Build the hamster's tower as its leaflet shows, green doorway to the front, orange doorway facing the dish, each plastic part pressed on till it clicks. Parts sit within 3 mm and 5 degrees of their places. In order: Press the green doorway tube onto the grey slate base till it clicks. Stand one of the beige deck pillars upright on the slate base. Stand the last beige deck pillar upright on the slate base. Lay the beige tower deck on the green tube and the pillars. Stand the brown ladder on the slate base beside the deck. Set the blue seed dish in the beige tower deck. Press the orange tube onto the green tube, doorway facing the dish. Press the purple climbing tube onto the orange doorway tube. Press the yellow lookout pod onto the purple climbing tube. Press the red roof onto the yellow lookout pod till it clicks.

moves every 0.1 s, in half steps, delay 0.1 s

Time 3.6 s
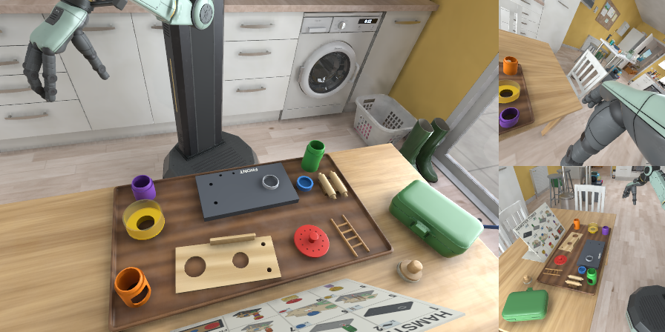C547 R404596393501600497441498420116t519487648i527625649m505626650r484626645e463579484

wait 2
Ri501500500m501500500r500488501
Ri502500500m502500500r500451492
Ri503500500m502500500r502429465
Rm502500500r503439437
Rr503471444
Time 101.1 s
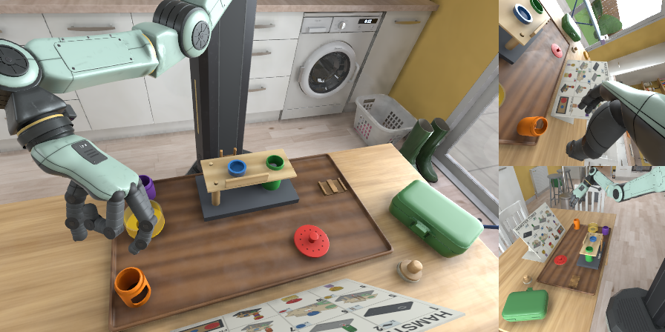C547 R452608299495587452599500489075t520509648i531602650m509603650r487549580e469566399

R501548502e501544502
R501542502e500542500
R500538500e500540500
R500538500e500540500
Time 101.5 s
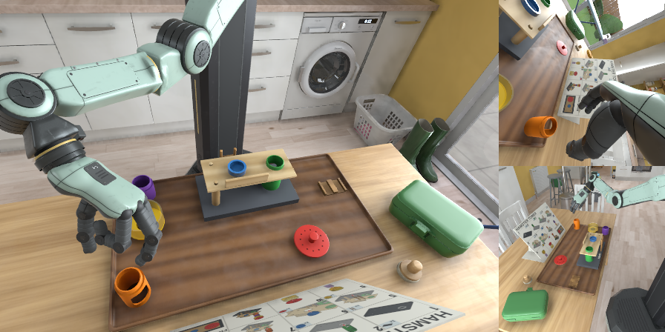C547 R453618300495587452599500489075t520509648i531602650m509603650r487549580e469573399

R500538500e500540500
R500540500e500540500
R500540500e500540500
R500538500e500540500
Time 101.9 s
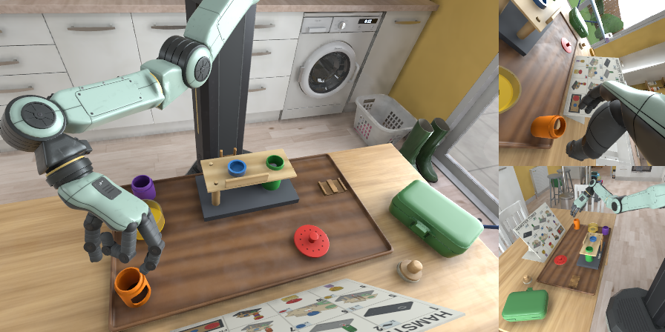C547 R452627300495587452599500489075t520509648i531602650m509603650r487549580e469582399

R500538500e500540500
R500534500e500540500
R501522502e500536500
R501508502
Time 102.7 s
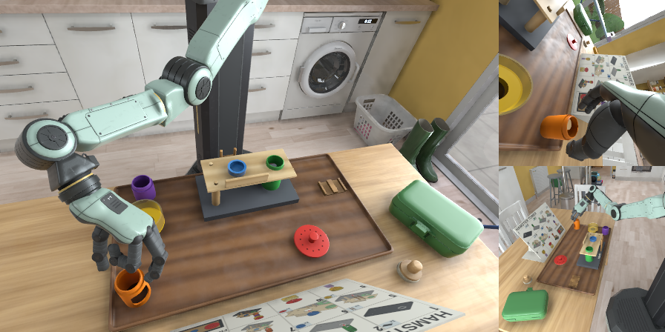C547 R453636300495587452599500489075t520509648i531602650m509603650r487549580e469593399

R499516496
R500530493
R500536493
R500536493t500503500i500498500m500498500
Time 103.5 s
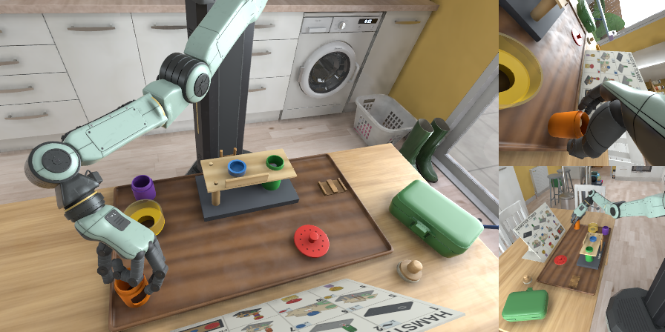C547 R452646297495587452599500489064t520514649i531597650m508598650r487549580e469590397

Rt500510500i500489500m500489500
Rt500505500i500497500m500498499r500500499
Rt502523496i499490498m499491497r500500497
Rt504540488i498483495m499485493r500500496
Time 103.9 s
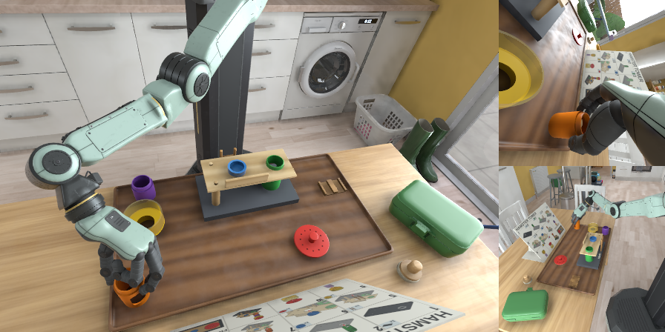C547 R452646297495587452599500489052t519519649i531590650m509589650r487549579e469590397

Rt505544486i497479495m499481493
Rt505545485i497475494m499477493r500500497
Ri497474494r500500497
Rt504544485r500500497
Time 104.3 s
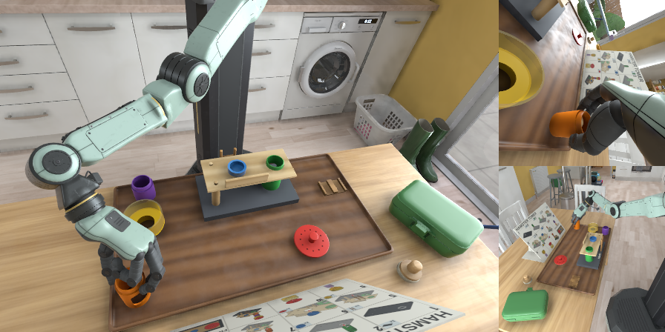C547 R452646297495587452599500489048t520523649i531590650m507589650r487549575e469590397

Rm500477492r500500497
Rr500501497
R500496500
R500478500r500501497
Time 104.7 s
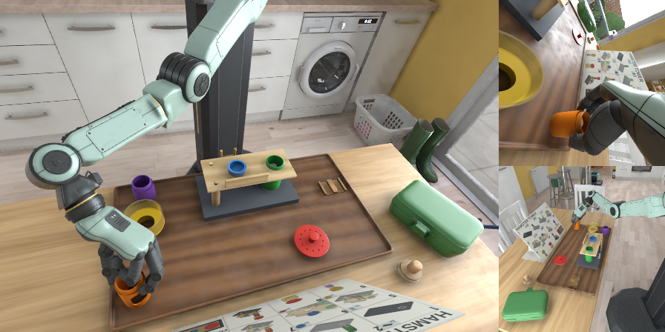C547 R452646297495587452599500489048t520523649i531590650m507589650r487549572e469590397

R500464500
R500472500
Rr500501498
hold
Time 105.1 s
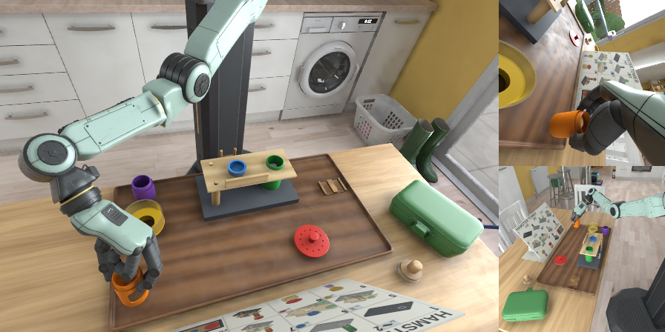C547 R452641297495587452599500489048t520523649i531590650m507589650r487550569e469590397

hold
R501498502
R501494502
R500488500e500490500
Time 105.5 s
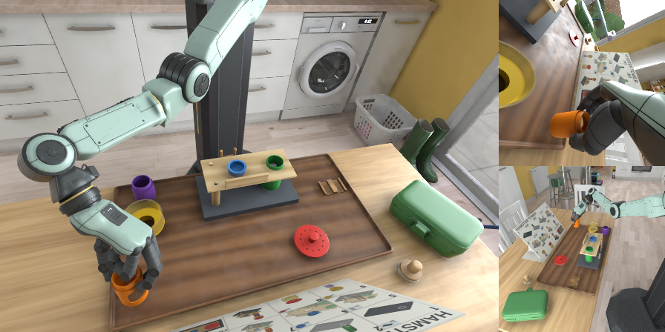C547 R452641297495587452599500489048t520523649i531590650m507589650r487551567e469590397

R500480500e500476500
R500470500e500468500
R501464502e500466500
R501456502e500464500
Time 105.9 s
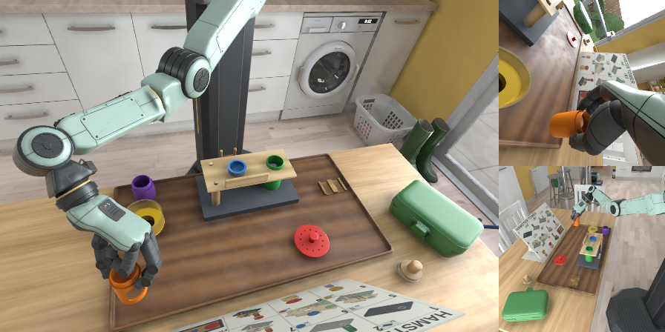C547 R452635297495587452599500489048t520523649i531590650m507589650r487551567e469583397

R500450500e500462500
R500458500e500462500
R500462500t503544485r500501500e500462500
R500464500e500462500
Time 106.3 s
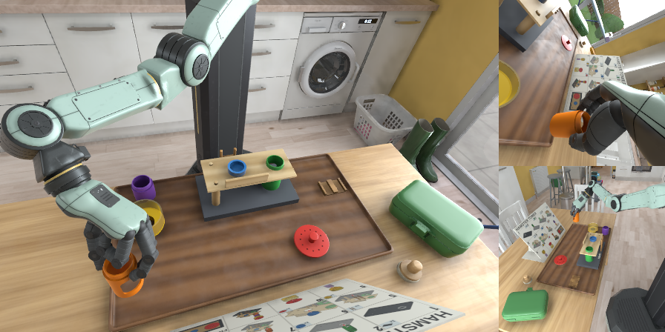C547 R452626297495587452599500489048t520523649i531590650m507589650r487551567e469575397

R500462500e500462500
R501460502e500462500
R501462502e501462502
R500462500e502460499
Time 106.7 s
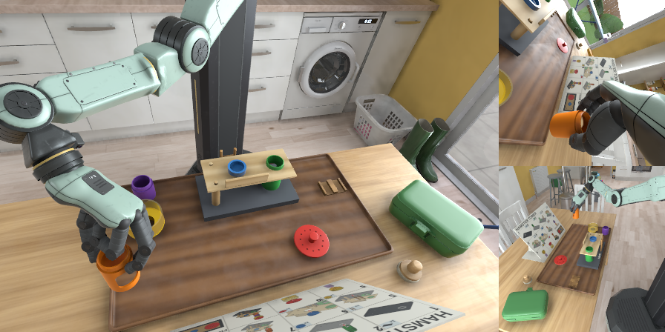C547 R452617297495587452599500489048t520523649i531590650m507589650r487552567e469566397

R500462500e502460499
R500458500e500460500
R500460500e500460500
R500460500e502462499
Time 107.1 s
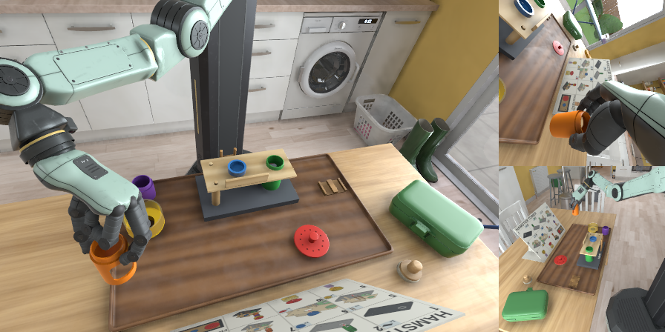C547 R452608297495587452599500489048t520523649i531590650m507589650r487552567e468557397

R501462502e502464499
R503462501e503462501
R502460499e500460500
R500460500e500460500
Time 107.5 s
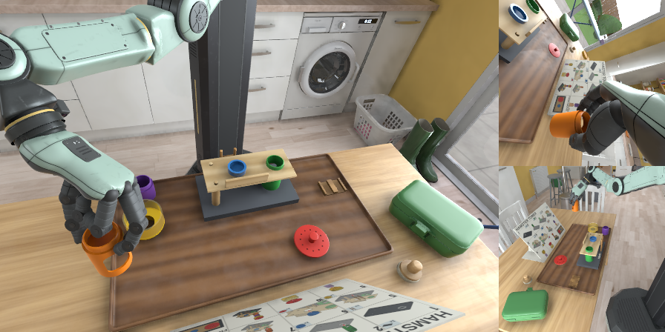C547 R452599297495587452599500489048t520523649i531590650m507589650r487552567e469549397

R498460501e500460500
R500462500e500462500
R500464500e500464500
R501466502e500464500
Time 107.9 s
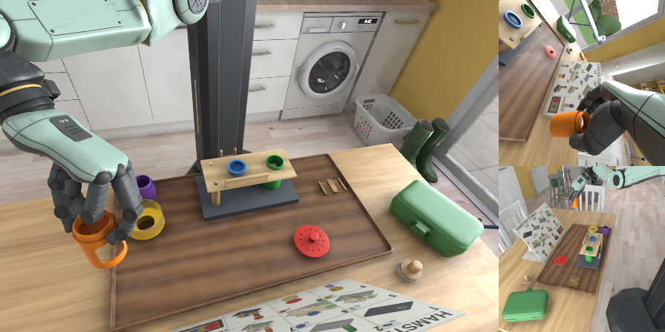C547 R452591297495587451599500489048t520523649i531590650m507589650r487552567e469540397

R501462502e500462500
R500458500e500460500
R500460500e500460500
R500462500e500462500
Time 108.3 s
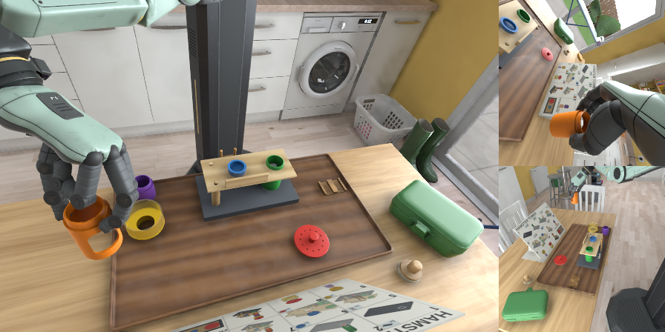C547 R452582297495587451599500489048t520523649i531590650m507589650r487552567e469532397

R500464500e500464500
R501466502e500464500
R501466502t502544485i497474493m501478492e501462502
R500468500e500460500
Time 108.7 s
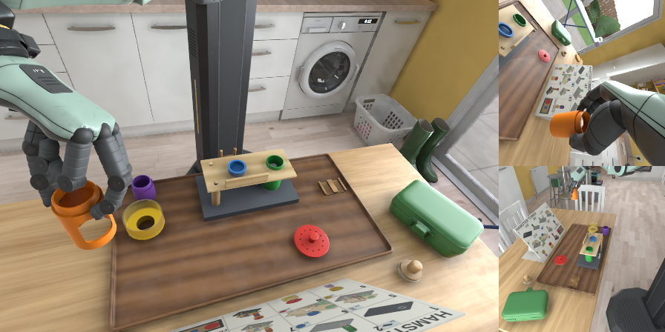C547 R452574297495587452599500489048t520523649i531590650m507589650r487552567e469523397

R500476500e500468500
R500484500e500482500
Re501494502
Rt506545485
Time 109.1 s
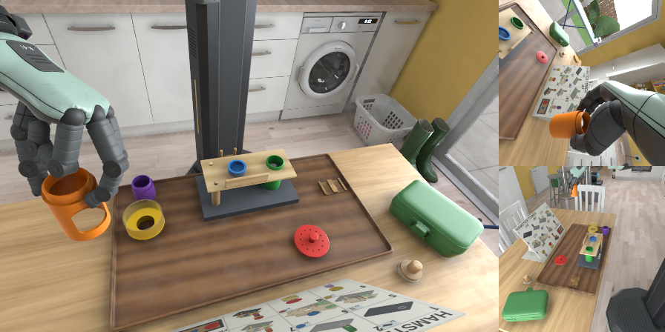C547 R452570297495587452599500489048t517522649i531589650m509589650r487552567e469519397

hold
hold
R515504512500506500500
R527512523500512500500
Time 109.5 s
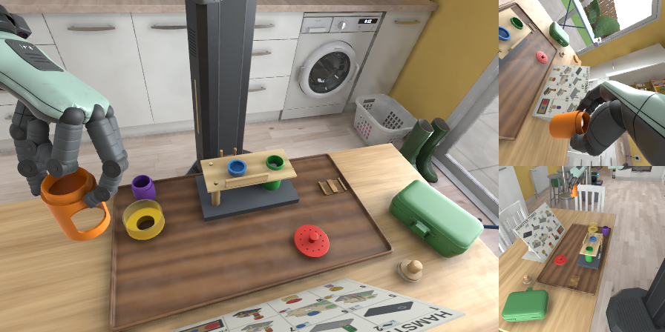C547 R452570297494587451599500488048t517522649i531589650m509589650r487552567e470522399

R535516527500516500500
R537516531500520500500t507545485
R539520534500522500500
R542520535500522500500
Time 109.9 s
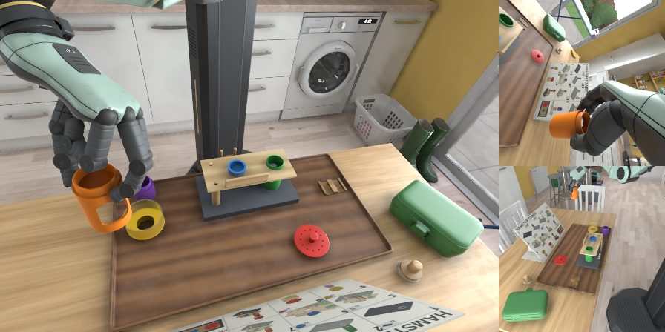C547 R459573303489587453597500477048t518522649i531589650m509589650r487552567e476535406

R544520538500526500500
R549520542500532500500
R553520544500534500500
R555520548500538500500
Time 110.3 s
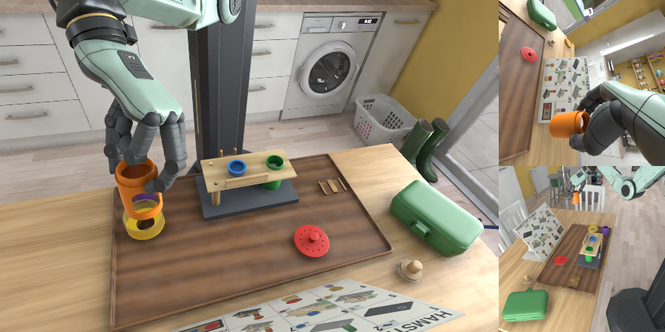C547 R470578312477587457589500454048t519522649i531589650m509589650r487552567e491554422

R561520556500546500500
R567520562500552500500
R566518564500554500500
R564514561500554500500t506546485
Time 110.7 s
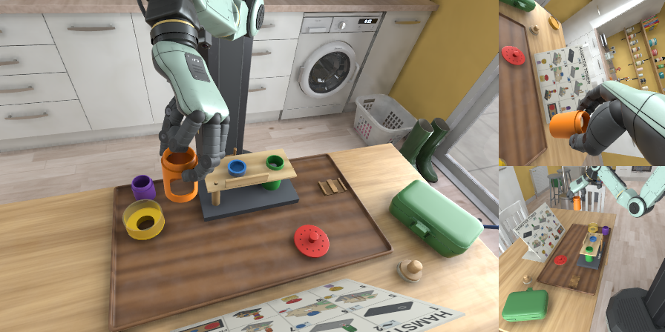C547 R481582323465588466570500428048t519522649i531589650m509589650r487552567e502563436

R560512559501552502500
R557514558501552502500
R557514558500552500500
R559516557500554500500
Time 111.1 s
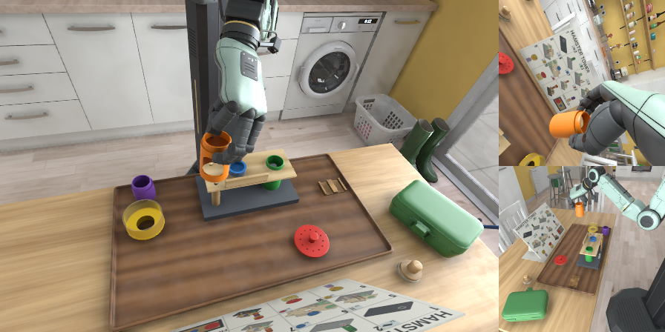C547 R495585338454587483535500406048t520522649i531589650m509588650r487552567e513569452

R560518559501554502500
R559526562503556501500
R560530563502556499500
R562540565503558501500
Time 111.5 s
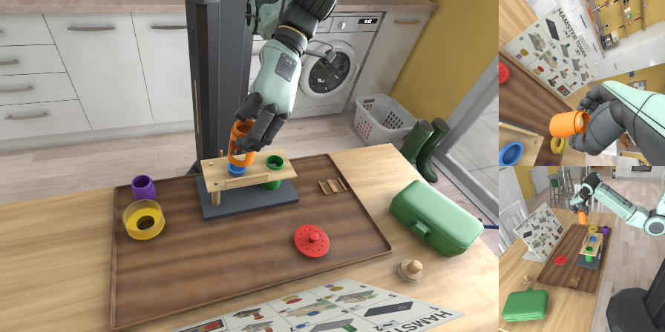C547 R509590354452587505488500401048t520522649i531589650m509588650r487552567e519570459

R563552567503560501500
R559558564503556501500
R552562557504548499500
R542558546503538498500
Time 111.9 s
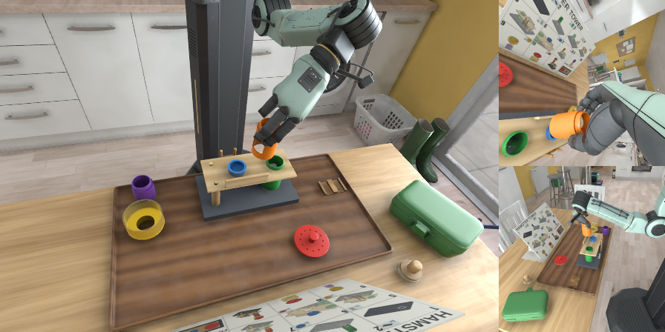C547 R522600367457587522452499412048t520522649i531589650m509588650r487552567e522570458

R534550537503530498500
R522544526503520498500
R513538516502510499500
R507524507502504499500
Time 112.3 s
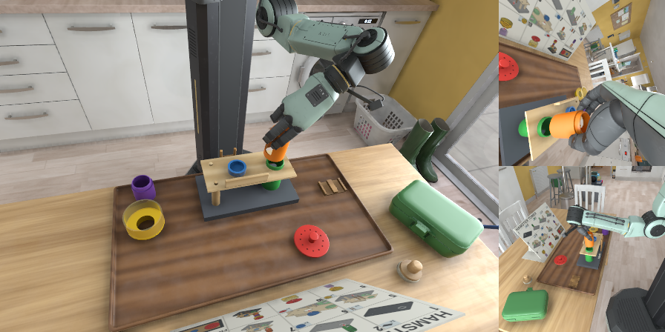C547 R530612376464587533432499426048t520522649i531589650m509588650r487552567e525569456

R504510502502502499500
hold
hold
hold
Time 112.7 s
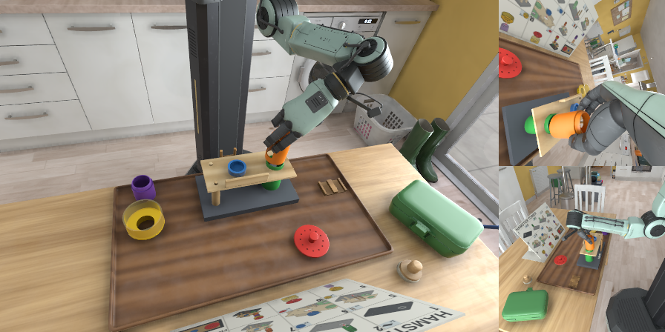C547 R531615377464587533431500427048t520522649i531589650m509588650r487552567e525569456

R497502499497500495500
R496506501492500491500
R496508501491500489500t505546484m499479493
R497510499
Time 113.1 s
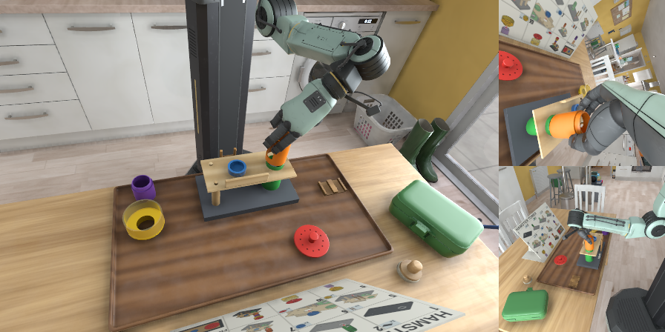C547 R530616377468590530431500427048t520522649i531589650m509588650r487552567e523570459

R500510500
R500512500
R500510500
R498510501
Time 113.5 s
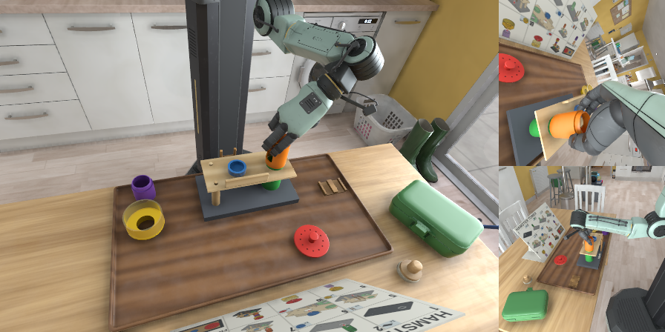C547 R530618376470591529431501427048t521522649i531589650m509589650r487552567e523570459

R498510501
R500510500
R500512500
R500516500
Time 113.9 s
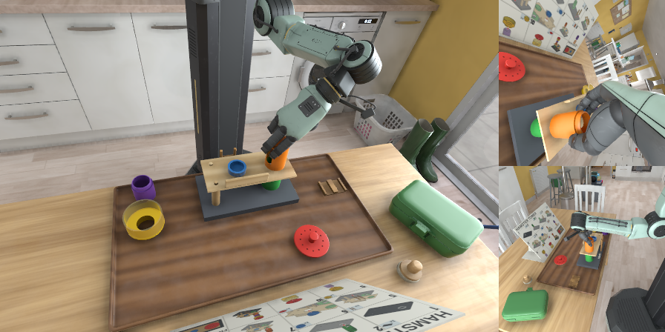C547 R530620376470591529431500427048t520522649i531589650m509589650r487552567e523570459

R500518500
R499522503
R499522503t505545485i498476494m499478492
hold
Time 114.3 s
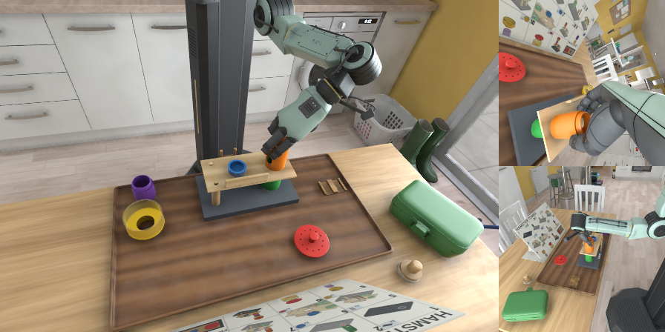C547 R530620376470591528431500428048t518522648i531589650m508588650r487552567e523570459

hold
R499510503t504531493i498485497m500485496
R499500503t501507499i499496499m500496499
R498500501t500499500i499500500m501500500
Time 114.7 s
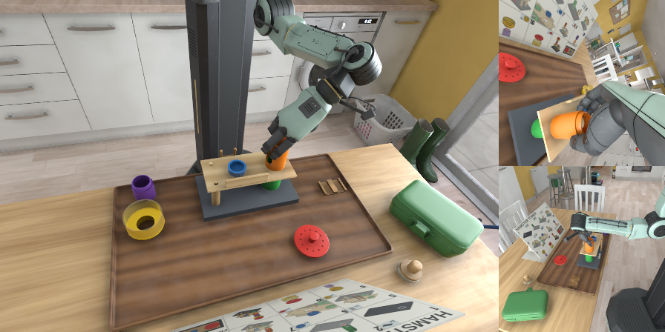C547 R530620376470591528431500428048t518522649i531589650m507588649r487552567e523570459

Ri500501500m500501500
Rt500501500
Rt500501500i500501500m500501500
Rt500498500i500503500m500503500
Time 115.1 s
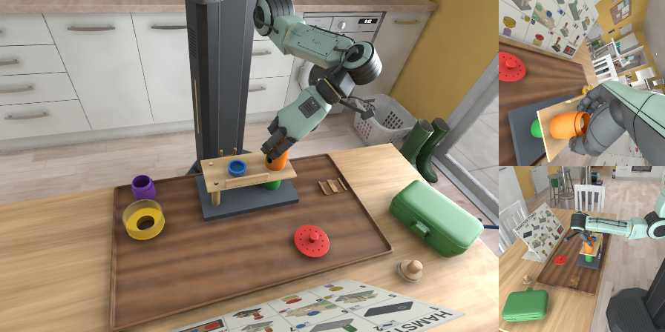C547 R530620376470591529431500427053t518519649i531591650m507590650r487552567e523570459

Rt500493500i500508500m500508500r500498504
Rt501493500i499509500m501508500r500499506
Rt501498500i500505500m501504500r500499506
Ri500499500m501499500r500499507
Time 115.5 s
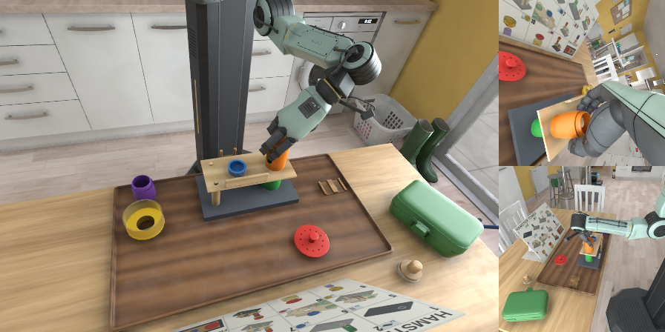C547 R530620376470591529431500427065t518514649i531598650m508597650r487550571e523570460

Rt501503500i500497500m500498500r500499506
Rr500498505
hold
hold
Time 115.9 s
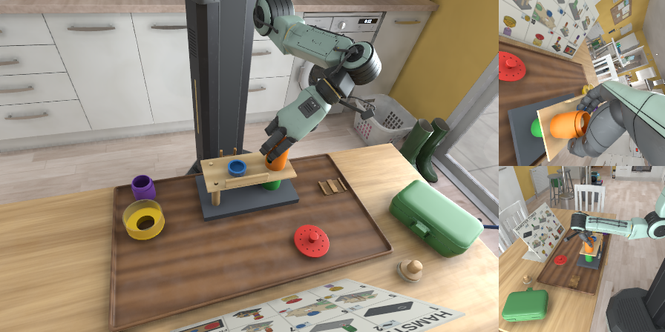C547 R530620376470591529431500427062t519516649i531597650m508596650r487549578e523570460

R501476497t500496500i500504500m500504500
R496452493499502498500
R466442489494510494500m500504500
R431446486489520490500t500499500i500501500m500501500
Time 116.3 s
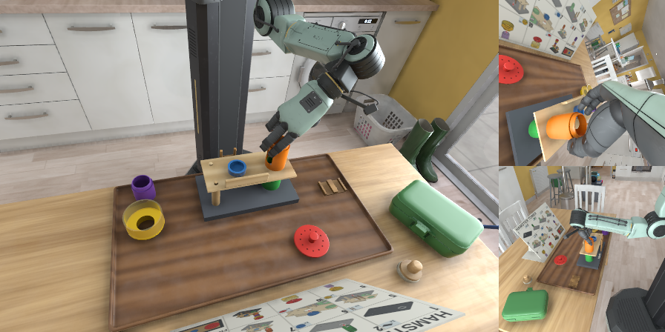C547 R530615376471591528431500428067t520513649i531599650m508599650r487548579e523570459

R399468487483530485500t500497500i500502500m500503500
R381492490477538484500
R377512492473542484500i500502500
R380528495469544485500
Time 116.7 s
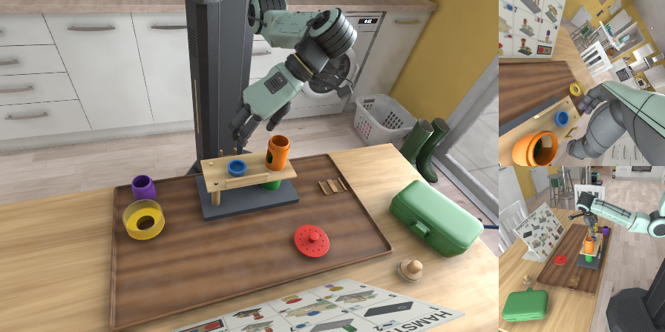C547 R510608373487597521417501444073t519511649i531602650m508602650r487548579e518571462

R384540497465548487500
R386546498465550490500
R388550497463548495500
R391554495463548498500
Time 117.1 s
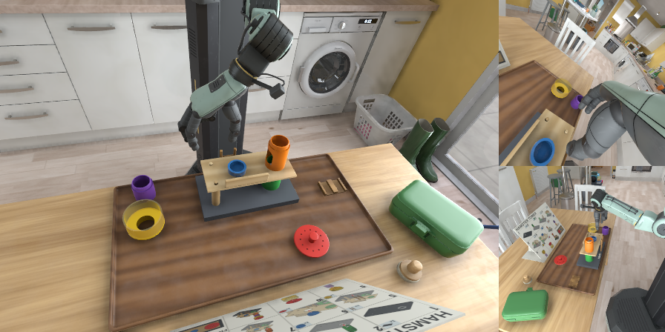C547 R481617371502600495402501482074t519510649i531602650m508603650r487548579e514571469

R397558496462548501500
R401560495464544504500
R410558494468538506500
R419554493474534508500
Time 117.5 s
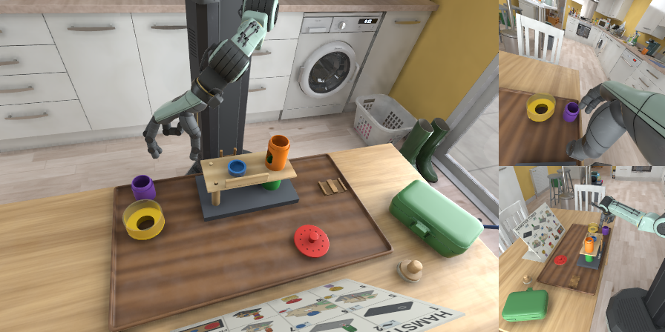C547 R461628369498596472401501512074t519510649i531602650m508603650r487548579e514571470

R431548493481526508500
R443542494486520507500
R462536494491514504500
R477532494495508503500
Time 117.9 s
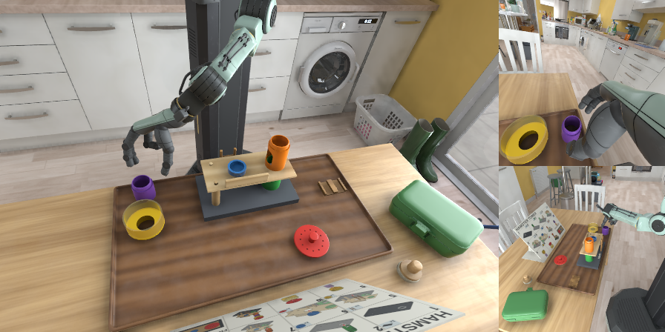C547 R444638368487590459405501532074t519510649i531602650m508603650r487548579e511571464

R490520495
hold
hold
hold
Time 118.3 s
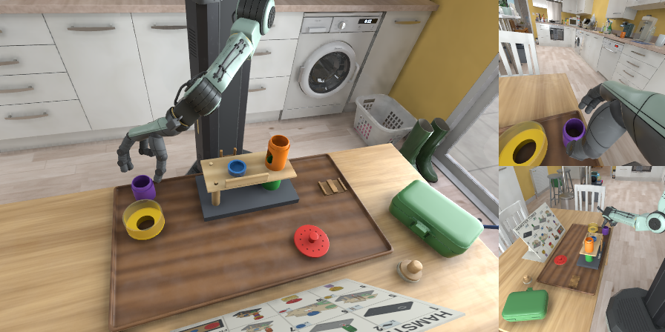C547 R441642367484589457406500535074t519510649i531602650m508603650r487548579e510571461

R498516497
R496534493
R497540492
R497538492t500502500i500498500m500498500
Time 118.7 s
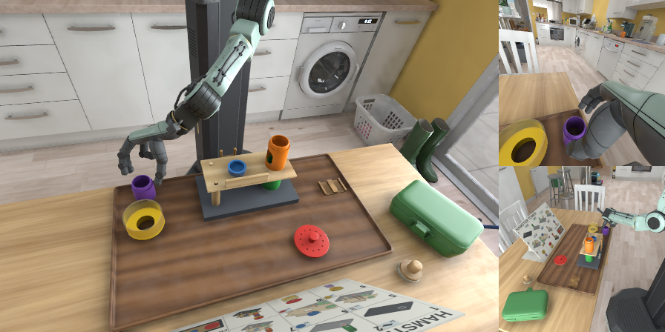C547 R440646366484589457406500535074t519510649i531602650m508603650r487548579e509570459

R498532494502500499500t500506500i500494500m500495500
R498520494t500509500i500491500m500492500
R499510498t500511500i500489500m500490500
R500504500t500511500i500489500m500489500
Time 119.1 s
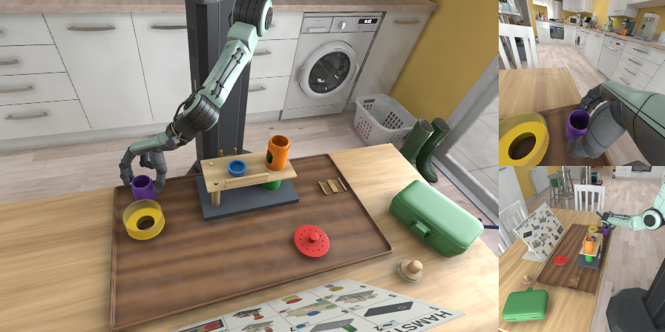C547 R440653365484589458406500535065t520514649i531597650m508598650r487548579e507569455

Rt500510500i500489500m500488500
Rt500505499i499497499m500498499
Rt502523495i498490498m499492497r500501497
Rt503540488i498483496m499485494r500500496
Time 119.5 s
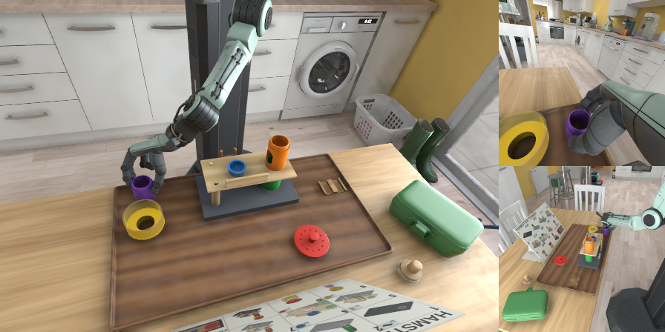C547 R440654365484589458406500535051t520520649i531590650m508590650r487548579e507569454

Rt504543486i498479495m499481493
Rt504544486i498475494m500478493r500500497
Rm500477493r500500497
Rr500500497
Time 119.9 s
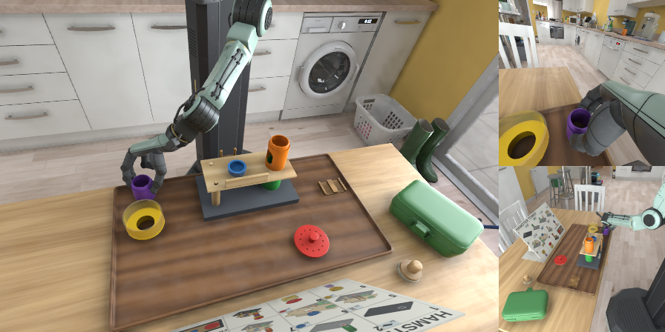C547 R440654365484589458406500535048t519523648i531590650m508590649r487549575e507569454

Rt505544485r500501497
Rr500501497
R502496499
R508478502r500501497
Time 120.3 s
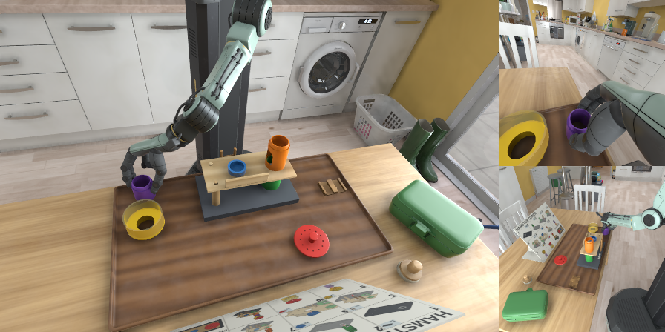C547 R440654365484589458406500535048t519523649i532589650m508589649r487549571e507569454

R517458503
R538442506
R560434511m499478493r500502499
R574428514
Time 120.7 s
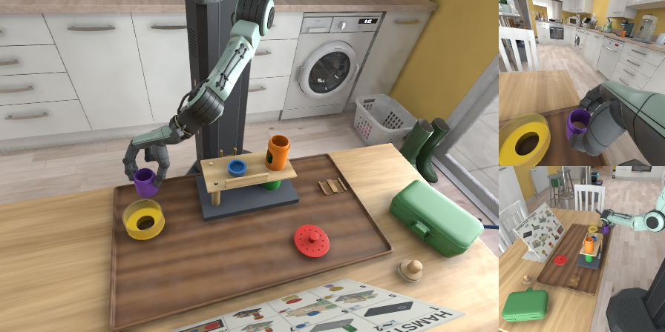C547 R444645365484589458406500535048t519523649i532589650m508590650r487550568e510570460

R583424513
R586424515500496500500
R586426515500494500500
R588426514500490500500
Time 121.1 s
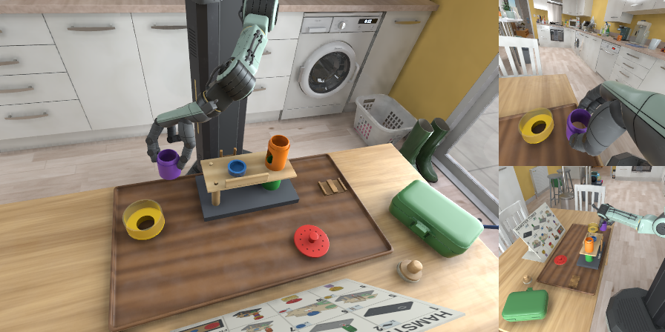C547 R462628368484589458406499535048t519523649i531589650m508589650r487552568e514571470

R589426516501484497500
R590430517501480497500
R594434515500480500500
R596438516500480500500
